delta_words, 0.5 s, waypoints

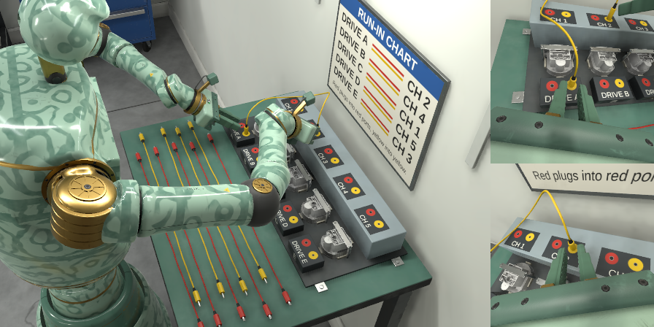R 180 934 1056, 53 60 60, 75 0 -66, 18. L -25 978 1126, 80 60 8, 9 1 -100, 18. Base. Camera 1052, 0 71 70, 100 0 0

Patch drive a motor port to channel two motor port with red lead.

R left 33 up 93 near 50 tipnear 16 ccw 8 tipleft 3 L left 44 up 42 near 2 tipaway 9 cw 10 tipleft 14
